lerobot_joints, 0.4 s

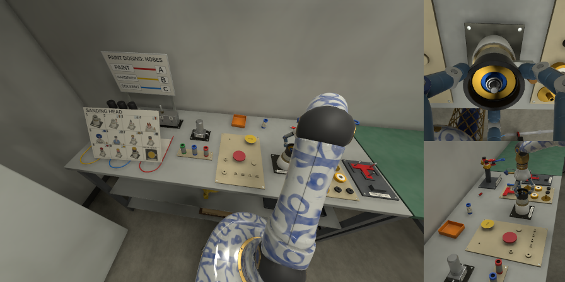R joints 5 33 -24 85 14 65 87, 537 -185 1008, 0 -1 -100, -47 -88 0, 67, tips 0 -42 146, 35 21 145, -37 21 146. Torso joints 538. Base. Head 9 47. Camera 18 163 1562, 67 10 -73, 15 -99 0
{"j1.pos": 5.0, "j2.pos": 32.7, "j3.pos": -23.5, "j4.pos": 85.1, "j5.pos": 13.6, "j6.pos": 64.7, "j7.pos": 87.1, "grip.pos": 47, "thumb_x.pos": 0.0, "thumb_y.pos": -41.7, "thumb_z.pos": 145.8, "index_x.pos": 35.4, "index_y.pos": 20.7, "index_z.pos": 145.4, "middle_x.pos": -36.9, "middle_y.pos": 20.8, "middle_z.pos": 145.8, "t1.pos": 538.0, "forward.pos": 0.0, "left.pos": 0.0, "turn_left.pos": 0.0, "pan.pos": 8.5, "tilt.pos": 47.1}

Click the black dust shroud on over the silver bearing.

{"j1.pos": 5.0, "j2.pos": 32.7, "j3.pos": -23.5, "j4.pos": 84.7, "j5.pos": 13.6, "j6.pos": 65.0, "j7.pos": 87.2, "grip.pos": 37, "thumb_x.pos": 0.0, "thumb_y.pos": -8.0, "thumb_z.pos": 133.5, "index_x.pos": -4.6, "index_y.pos": -2.4, "index_z.pos": 124.0, "middle_x.pos": 5.1, "middle_y.pos": -3.2, "middle_z.pos": 124.0, "t1.pos": 538.3, "forward.pos": 0.0, "left.pos": 0.1, "turn_left.pos": 0.0, "pan.pos": 8.4, "tilt.pos": 47.0}
